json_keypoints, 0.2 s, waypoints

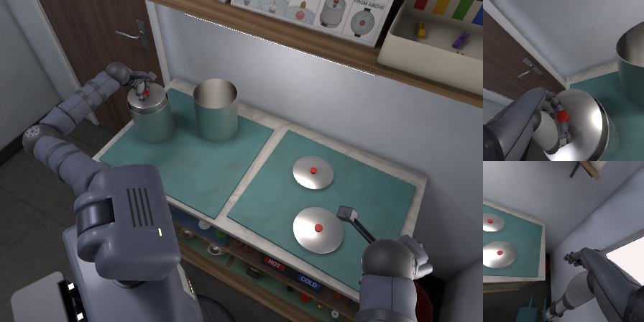R 488 -233 435, 0 0 -100, 100 0 0, 96, tips 15 -12 123, 21 106 124, 4 106 125, -13 107 122, -28 104 102. L 305 746 215, 5 0 -100, -57 -82 -3, 9, tips 15 -30 107, 18 -62 109, 6 -45 63, -10 -43 56, -22 -42 51. Base. Camera 109 -280 1113, 31 51 -80, 86 -52 1
{"right": {"points": [488.0, -232.5, 555.1, 429.9, -232.7, 435.1, 545.9, -232.6, 435.0], "thumb": [14.9, -12.0, 123.1], "index": [21.1, 105.6, 124.2], "middle": [3.9, 106.3, 125.3], "ring": [-12.5, 106.7, 121.6], "little": [-28.2, 104.4, 102.2]}, "left": {"points": [298.4, 746.1, 335.3, 296.4, 734.6, 215.0, 312.7, 758.2, 215.9], "thumb": [15.2, -30.3, 107.0], "index": [17.7, -62.5, 108.9], "middle": [6.5, -45.3, 62.5], "ring": [-9.9, -42.8, 56.3], "little": [-22.1, -42.1, 51.0]}, "base": [0.0, 0.0, 0.000]}

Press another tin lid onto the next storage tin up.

{"right": {"points": [487.7, -233.7, 555.0, 429.7, -233.7, 435.0, 545.7, -233.7, 435.0]}, "left": {"points": [298.1, 745.9, 301.3, 298.8, 738.2, 181.1, 310.2, 754.6, 181.8], "thumb": [18.7, -52.7, 93.2], "index": [22.8, -39.7, 93.7], "middle": [6.5, -44.5, 63.1], "ring": [-10.1, -42.1, 56.1], "little": [-21.8, -42.1, 51.0]}, "base": [-0.2, 0.0, 0.000]}
